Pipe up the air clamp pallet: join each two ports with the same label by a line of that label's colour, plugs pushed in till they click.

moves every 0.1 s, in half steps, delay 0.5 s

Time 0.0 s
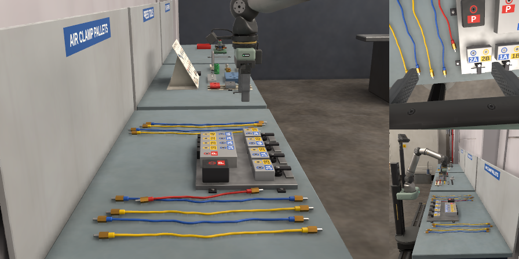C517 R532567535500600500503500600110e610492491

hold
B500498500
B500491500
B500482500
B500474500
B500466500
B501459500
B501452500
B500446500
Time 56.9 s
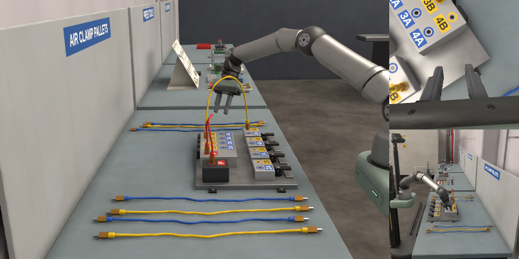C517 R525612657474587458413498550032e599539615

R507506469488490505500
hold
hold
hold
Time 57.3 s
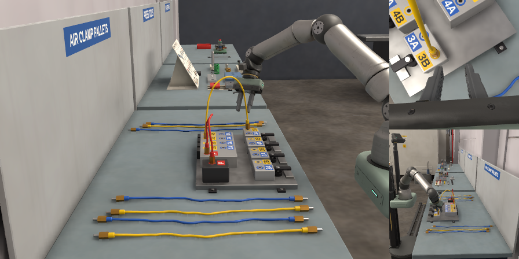C517 R547612659476586455411499545032e611529617

hold
hold
hold
R499502498
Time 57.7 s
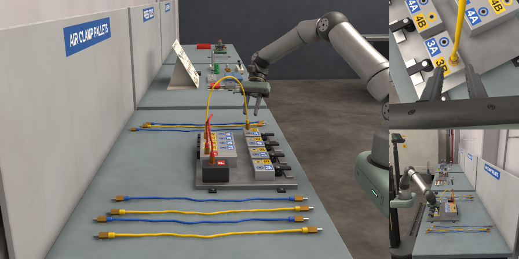C517 R551613653476582447408498539032e614529617

hold
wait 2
R494508482500498498494
R488518464500498498492
R485522461500500498500
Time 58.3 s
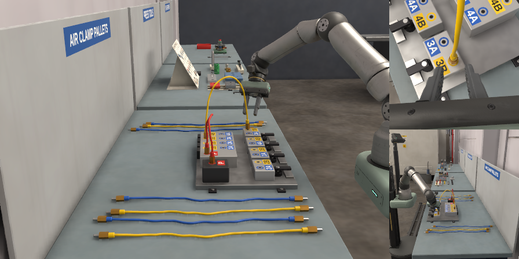C517 R551613653477582447408498539032e614529617

R491520471
R494512482499500498500
hold
R500500500500500500500
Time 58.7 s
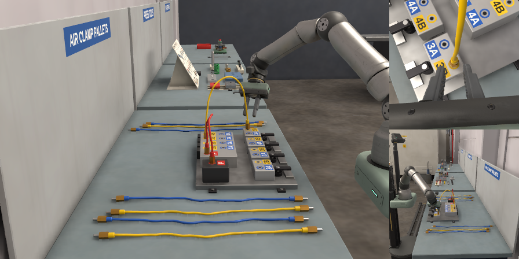C517 R550615650478582447407499538024e614528617

R502500500500500500476
R500500500500500500500
hold
hold
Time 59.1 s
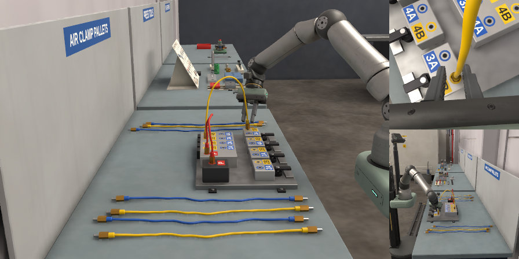C517 R548618645479582447407501538024e612527615

hold
R500506500
R498512500
R498518500
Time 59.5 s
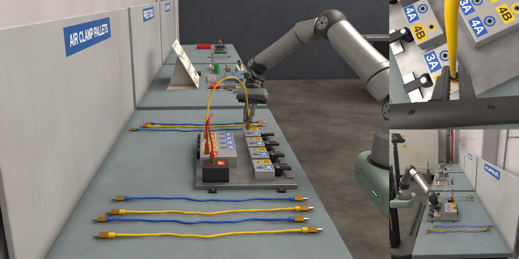C517 R548618645479582447407501538011e612527615

R498524500
R498530500
R498536500
R498538500
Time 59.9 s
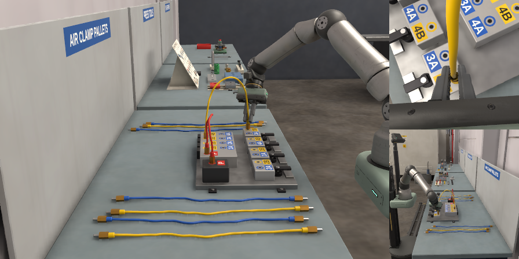C517 R548618645479582447407501538011e612527615

R498540500
R498538500
hold
hold
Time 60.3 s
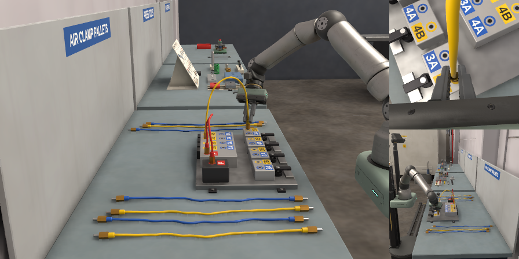C517 R548619645478581446407501538011e612528616

R496524499
R496514499
R498504500
R498494500
R498492500
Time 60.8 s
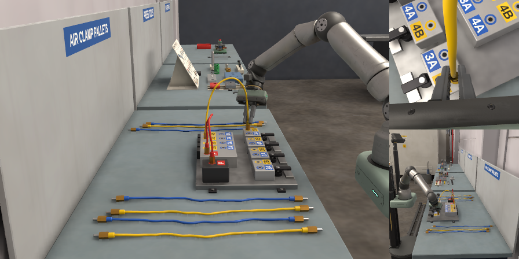C517 R548620645478581446407501538011e612529616

hold
hold
R500500500500500500500
hold
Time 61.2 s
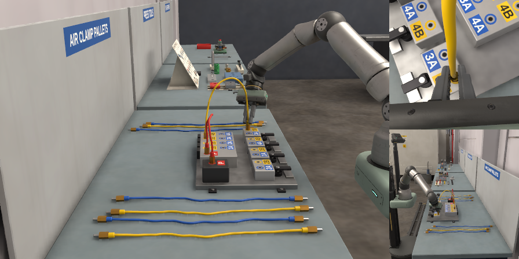C517 R548620645479582446407501538011e612528616

hold
hold
R500500500500500500521
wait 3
R502492507
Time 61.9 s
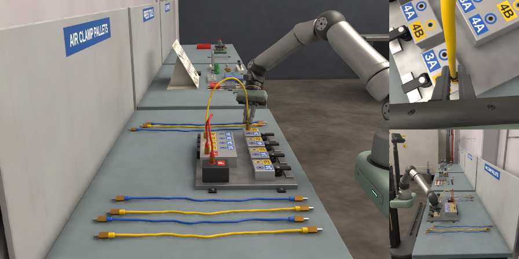C517 R548620645479582447408501538011e612528616

R507472520500500502500
R514456534502502500500
R519450548507504498503
R523456559516512494505
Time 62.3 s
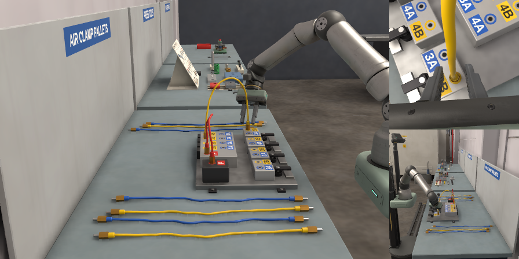C517 R548620645479582447408501538032e612528616

R526470570532524485500
R525484574545532476500
R519496568546534470500
R512506561545534466500
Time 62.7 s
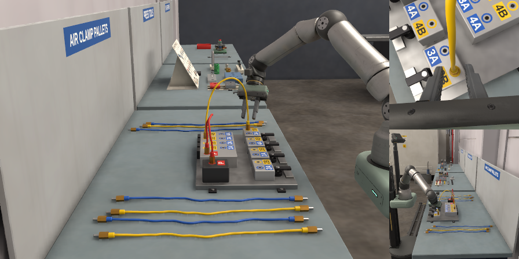C517 R550614649478582447408500539032e613527616

R508514553544536463500
R504522544542536461500
R501528539539534456500
R496530534536532453500
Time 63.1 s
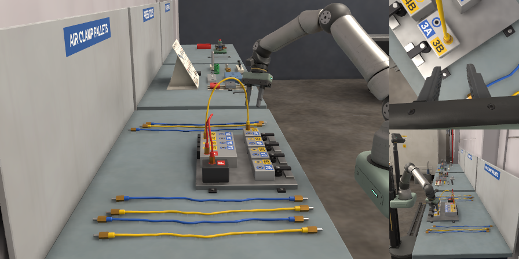C517 R555607664482594470415500553037e613521611

R495534528535530451500
R497534522533530450500
R498536516529526449500
R500534510524522452500
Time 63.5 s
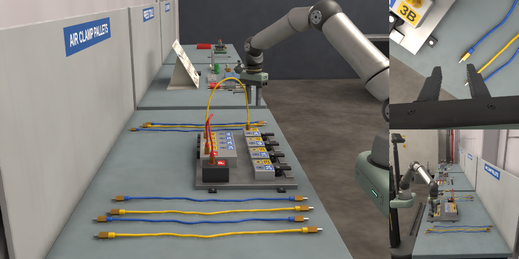C517 R558610676505600504433500574037e602520603

R499528504517518463500
R500520502510512476500
R500510500505504487500
hold
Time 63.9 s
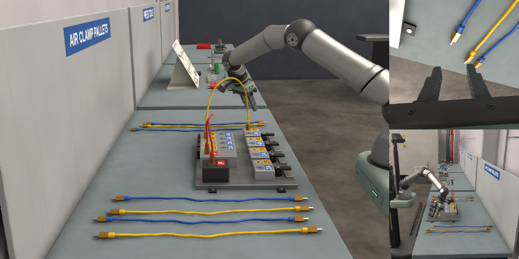C517 R557616682543587523453500588037e582536599

hold
hold
R500524502
R501546502500502502500
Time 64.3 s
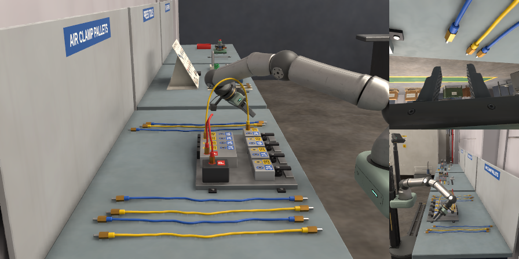C517 R557622684569568526465500594037e573559601

R501554504
R500546502
R500542500
R500534500
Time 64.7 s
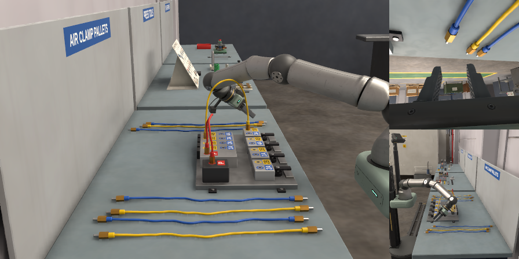C517 R557622684570567526465500594037e573561601

R500518500
hold
hold
R500500500498500500463
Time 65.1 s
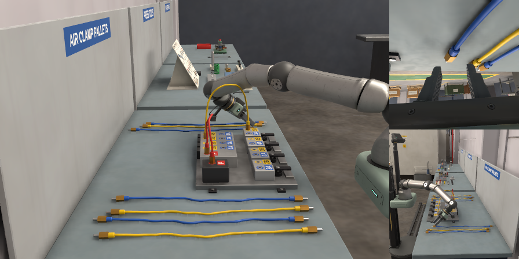C517 R557633684570567525466500594037e572568603

hold
R502500500500500500500
hold
hold
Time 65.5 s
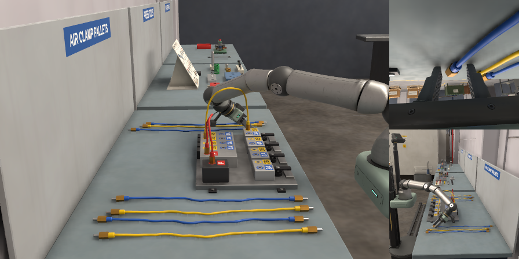C517 R557637684570567525466500594037e572571604

hold
R500474500500500502500
R500446498499500506500
R508424485492502523500
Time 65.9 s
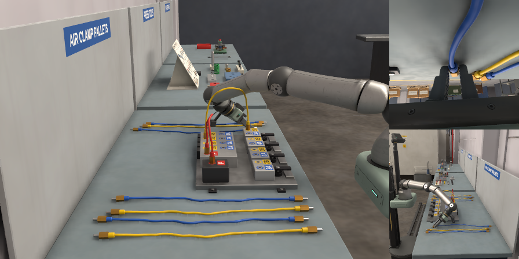C517 R557637684570567525466500594015e573571604

R513418472486506540500
R518416451482506551500
R516424432481504555500
R515432413483502554500
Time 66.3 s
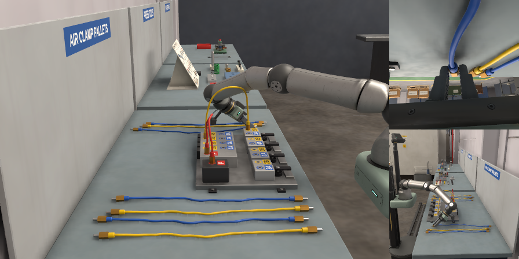C517 R557633684569568525466500594015e573569603

R513442402482500551500
R509454395482498549500
R505466392482498547500
R500478389483498545500
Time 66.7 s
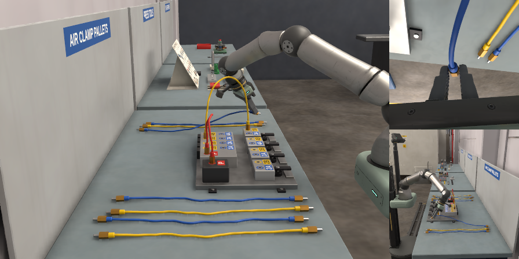C517 R560616676545588515469500595015e581538599

R494488388483496545500
R486498388482496547500
R479510390482498547500
R468524395481500547500
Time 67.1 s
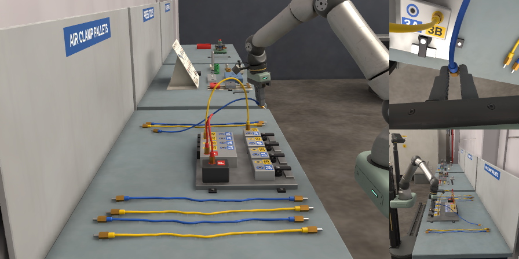C517 R563604654507600503469499595015e602508587

R458536401481500547500e519500507
R455546423484500541500
R458552445488502534500
R470552470492502525500
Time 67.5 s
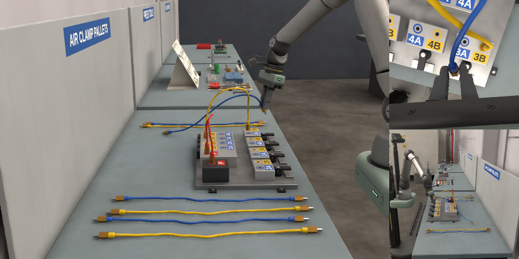C517 R560602629472596491467499594015e620494577

R480546487494500515500
R491528496
R496508499500500502500
hold
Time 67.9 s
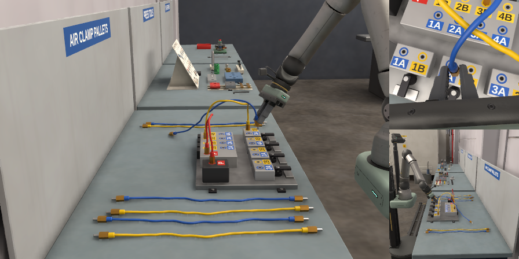C517 R552610610444580481468500595015e626493577

hold
hold
R501504502498500501500
R501510502495500503500
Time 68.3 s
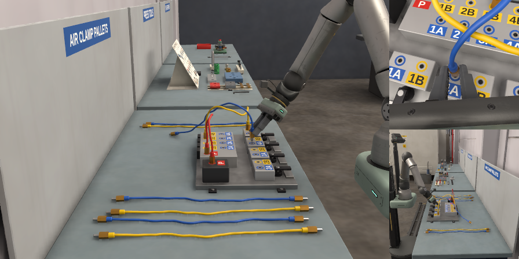C517 R548618607436574478468500595015e624499588

R501514502
R502514500
R500514500
R500514500
R500516502
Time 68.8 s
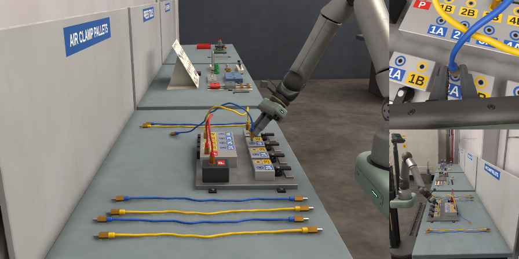C517 R548618607436574478468500595015e624499588

R500520502
R498520501
R498524500
R498528500
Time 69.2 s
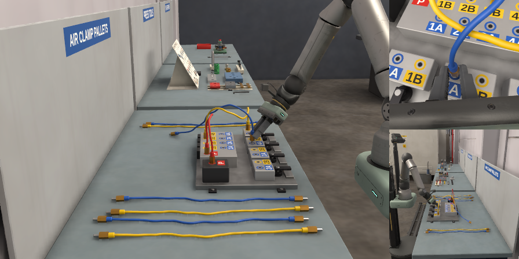C517 R548621607435572477468502595015e623501591

R498532500
hold
hold
hold
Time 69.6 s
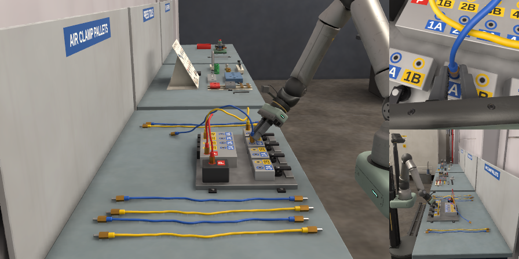C517 R548622607434571476468501595015e623502593

hold
R500512502
R500506500
R502500500
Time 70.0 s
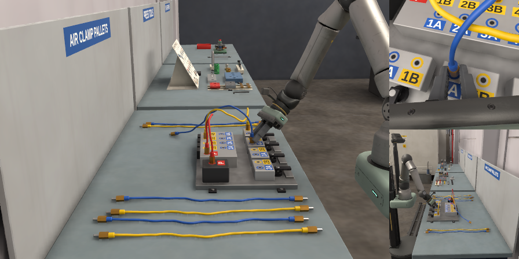C517 R548624607433571476468501595015e623504595

R502496500
hold
R502496500500500500500
hold
